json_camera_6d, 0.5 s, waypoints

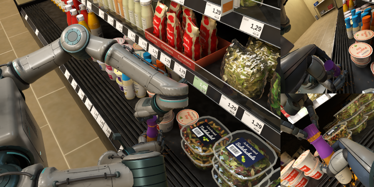R 63 150 1031, 31 -43 84, 95 9 -31, 20, tips 19 21 121, 21 61 122, 5 51 123, -13 57 119, -29 63 108. L 36 86 944, 16 63 76, 88 27 -40, 29, tips 15 -21 122, 24 -66 123, 6 -65 123, -8 -29 64, -17 -31 56. Camera 1151, -14 -76 -64
{"right": {"position": [0.063, 0.150, 1.031], "rotation": [-0.061, -0.897, -0.439, 0.947, 0.086, -0.309], "gripper": 0.020, "thumb": [0.019, 0.021, 0.121], "index": [0.021, 0.061, 0.122], "middle": [0.005, 0.051, 0.123], "ring": [-0.013, 0.057, 0.119], "little": [-0.029, 0.063, 0.108]}, "left": {"position": [0.036, 0.086, 0.944], "rotation": [0.453, -0.731, 0.510, 0.878, 0.266, -0.398], "gripper": 0.029, "thumb": [0.015, -0.021, 0.122], "index": [0.024, -0.066, 0.123], "middle": [0.006, -0.065, 0.123], "ring": [-0.008, -0.029, 0.064], "little": [-0.017, -0.031, 0.056]}}

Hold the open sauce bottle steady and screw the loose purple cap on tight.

{"right": {"position": [0.063, 0.150, 1.031], "rotation": [-0.061, -0.897, -0.438, 0.947, 0.086, -0.308], "gripper": 0.005, "thumb": [0.020, 0.053, 0.111], "index": [0.020, 0.043, 0.117], "middle": [0.004, 0.047, 0.120], "ring": [-0.012, 0.056, 0.118], "little": [-0.028, 0.060, 0.108]}, "left": {"position": [0.036, 0.089, 0.949], "rotation": [0.709, -0.609, 0.355, 0.676, 0.444, -0.588], "gripper": 0.014, "thumb": [0.017, -0.044, 0.115], "index": [0.022, -0.056, 0.121], "middle": [0.006, -0.054, 0.119], "ring": [-0.009, -0.029, 0.063], "little": [-0.016, -0.031, 0.058]}}
